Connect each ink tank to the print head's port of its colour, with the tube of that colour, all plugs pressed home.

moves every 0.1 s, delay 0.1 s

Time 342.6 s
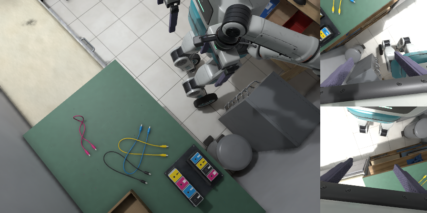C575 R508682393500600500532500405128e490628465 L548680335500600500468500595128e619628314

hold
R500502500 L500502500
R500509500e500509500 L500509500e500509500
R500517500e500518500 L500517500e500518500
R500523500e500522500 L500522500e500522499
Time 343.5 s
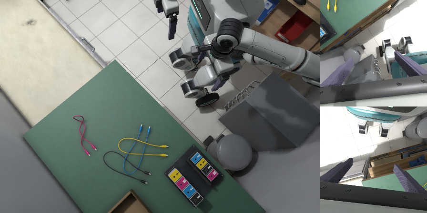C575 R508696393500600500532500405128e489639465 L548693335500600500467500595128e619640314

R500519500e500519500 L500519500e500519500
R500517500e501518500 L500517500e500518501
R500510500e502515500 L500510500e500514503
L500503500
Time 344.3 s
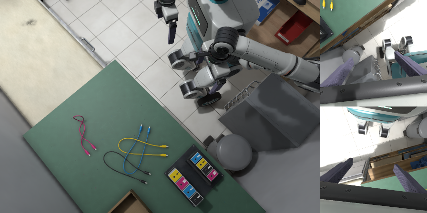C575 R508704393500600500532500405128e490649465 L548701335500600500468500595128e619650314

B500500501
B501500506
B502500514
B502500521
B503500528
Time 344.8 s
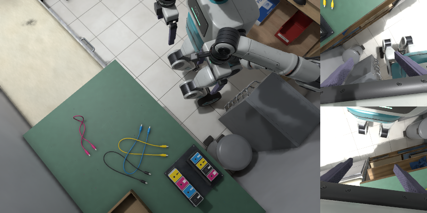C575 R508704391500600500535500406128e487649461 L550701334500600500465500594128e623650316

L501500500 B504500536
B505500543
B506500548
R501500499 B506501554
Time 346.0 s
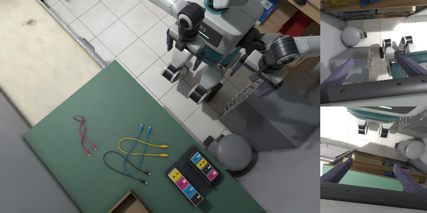C575 R529704354500600500579500438128e474649401 L594701328500600500421500561128e666650352

B509501581
B509501580
B509501579
L500500501 B509501578
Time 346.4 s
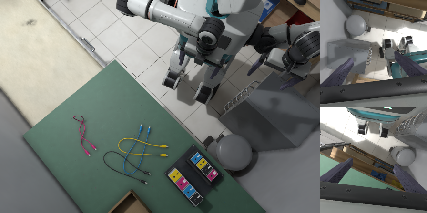C575 R542704344500600500590500457128e478649380 L611701332500600500410500543128e676650369

B509500575
B509500572
B508501568
B507501564
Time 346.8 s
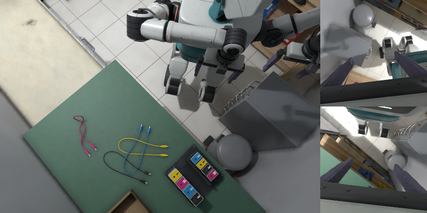C575 R558704336500600500598500480128e487649356 L628701341500600500402500520128e682650391

B507500559
B506500554
B505500548
R500500500 L500500500 B505500541
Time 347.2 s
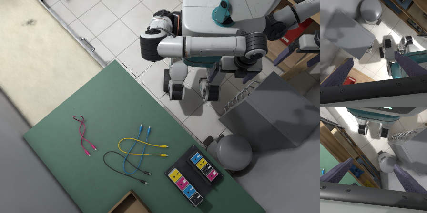C575 R572704332500600500600500498128e498649339 L640701351500600500400500501128e684650410

B504500535
B503500528
L500500500 B502500521
B502500513
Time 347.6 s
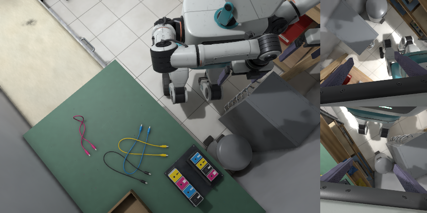C575 R581704332500600500599500510128e508649329 L646701358500600500401500489128e682650423

R499500500 L500500499 B501500506
hold
hold
R500500500
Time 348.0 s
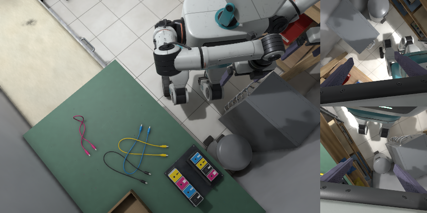C575 R582704331500600500599500512128e508649328 L647701359500600500401500488128e682650424

hold
hold
R489502496500500500460
R477505490499500500460
R464508485497500499460
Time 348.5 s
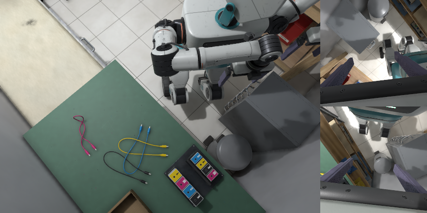C575 R577705329500600499599500512122e503651327 L647701359500600500401500488128e682650424

R454510481494500499460e452508502
R448511479492500500460e447510507
R446511478490500500460e445514510
R445512477490500499462e444519514
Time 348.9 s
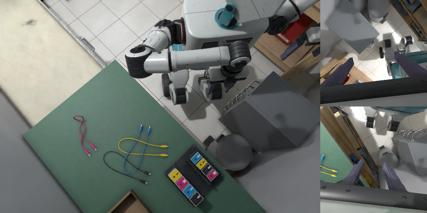C575 R558709322502599489599499512050e486654328 L647701359500600500401500488128e682650424

R445512477490502499500e446522518
R447512478490510500500e455520520
R451512480491519501500e466516519
R460510484493529502500e482508512
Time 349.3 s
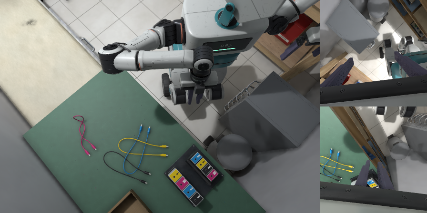C575 R534715312501597474600499502023e462663336 L647701359500600500401500488128e682650424

R470508488496536502500e497498504
R478506490498538501500e506493499
R481506491499538501500e509493496
R481507492499539501500e510495495
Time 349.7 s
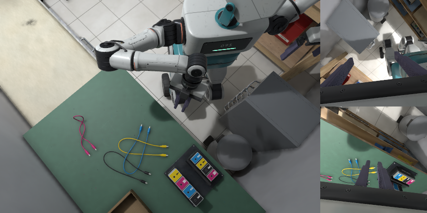C575 R520719306483595474583500444023e459664339 L647701359500600500401500488128e682650424

R482507493499539501500e509491498
R483507493500538500500e508488501
R483507493500538500500e507493499
R482508492500538500500e505499497
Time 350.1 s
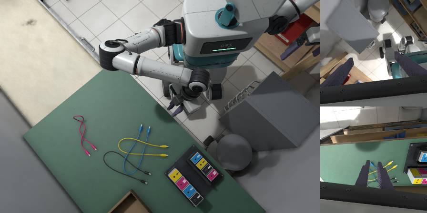C575 R513722303471595486543500410023e462661338 L647701359500600500401500488128e682650424

R482509493500538500500
R483509493499538500500
R483509493499538500500
R483510493500538500500
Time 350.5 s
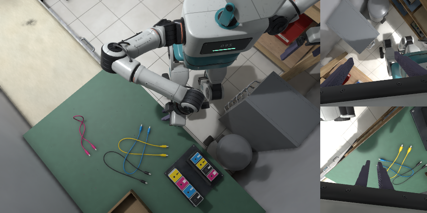C575 R504726300469595507478500402023e463663336 L647701359500600500401500488128e682650424

R483510493500538501500e498505498
R483510493500538501500e497504500
R484511493499538500500e494506501
R484512493499538500500
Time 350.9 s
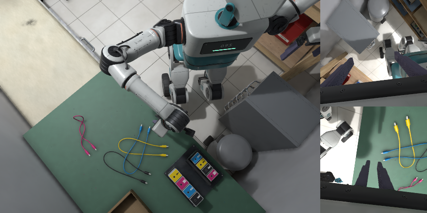C575 R497731296478595524427500432023e461665336 L647701359500600500401500488128e682650424

R484512493500538500500
R484513493500538500500
R482515493499538501500
R480518492499536501500
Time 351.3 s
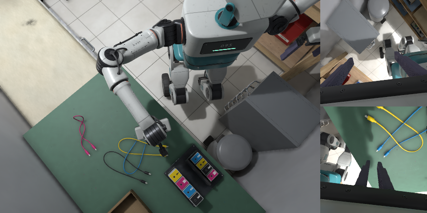C575 R489737293495595532401500485023e456671337 L647701359500600500401500488128e682650424

R478520491500531500500
R479520491500521500500
R483517493499511500500
R491509496
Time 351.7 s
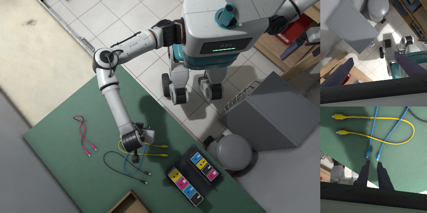C575 R480745290507595532402500520023e452676339 L647701359500600500401500488128e682650424

R497503499
hold
hold
R498508500500501500500
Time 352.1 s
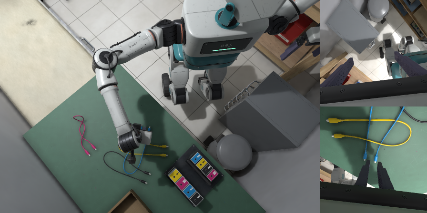C575 R480746289507595531402500520023e451677339 L647701359500600500401500488128e682650424

R496517500e496512499
R496523501e495516499
R497524501
R499518500
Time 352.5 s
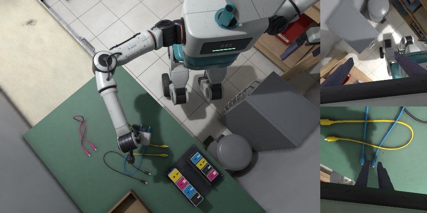C575 R478754290507595532402500521023e450681339 L647701359500600500401500488128e682650424

R500511500
R500505500
hold
hold
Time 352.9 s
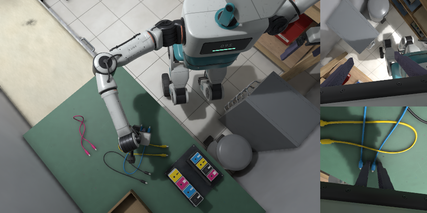C575 R478758290507595531402500521023e449683339 L647701359500600500401500488128e682650424

R500500500500501500477
hold
hold
hold
hold
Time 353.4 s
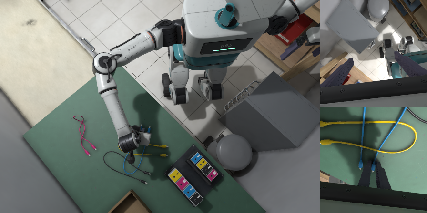C575 R478758290507595531402500522011e449683339 L647701359500600500401500488128e682650424

hold
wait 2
R499489502
R497476505
R491466512499500500500
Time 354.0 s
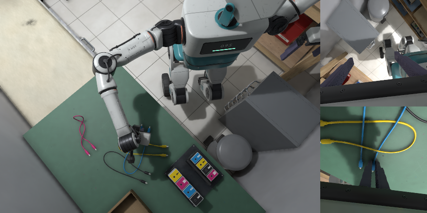C575 R478756290507595531402500522010e449682339 L647701359500600500401500488128e682650424

R486460518497501501500
R487454517492502502500
R490451511487502504500e485495530
R493452505482503505500e487497528
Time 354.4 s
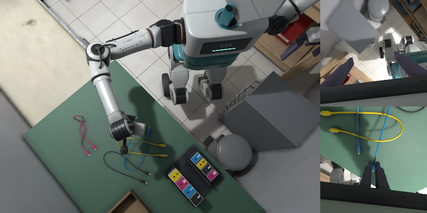C575 R473736297506598521403501524010e441680354 L647701359500600500401500488128e682650424

R495453500479503506500e488501526
R497452498476502507500e491503521
R499451497473500507500e492505520
R501449496471498508500e493507517
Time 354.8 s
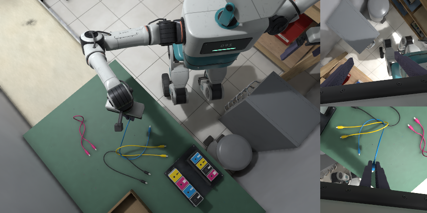C575 R471714297496599485404500527010e436681364 L647701359500600500401500488128e682650424

R502446495469498508500e495507512
R505445495468498508500e496508508
R508445494467499509500e498505504
R511447493467504509500e501497500
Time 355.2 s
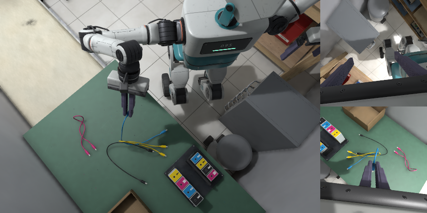C575 R472693295487583446403500524010e435684368 L647701359500600500401500488128e682650424

R514448492468508509500
R518449490469510510500
R521451489471511511500
R526453486477508509500
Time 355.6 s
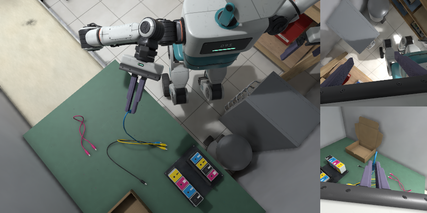C575 R478669292469544416406500534010e437678366 L647701359500600500401500488128e682650424

R530455483484504506500e526460482
R531461481492501504500
R531468482e528466488
R527479486e525473491
